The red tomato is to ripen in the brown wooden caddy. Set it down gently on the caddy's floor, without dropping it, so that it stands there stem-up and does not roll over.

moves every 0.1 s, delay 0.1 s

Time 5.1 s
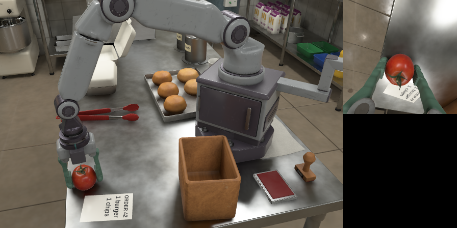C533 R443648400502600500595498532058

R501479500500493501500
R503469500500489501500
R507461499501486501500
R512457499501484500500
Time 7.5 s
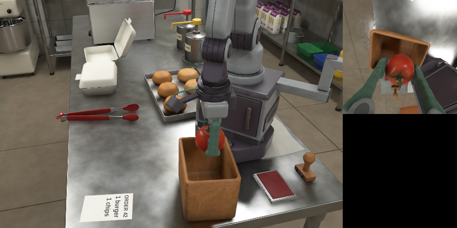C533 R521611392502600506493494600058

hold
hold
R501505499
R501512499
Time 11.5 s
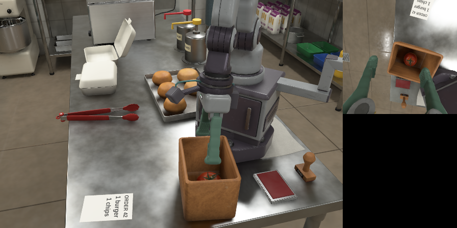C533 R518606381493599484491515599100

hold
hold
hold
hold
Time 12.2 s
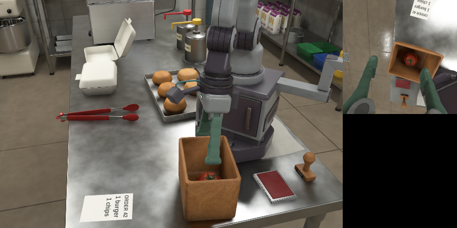C533 R518606381493599484491515598100

done
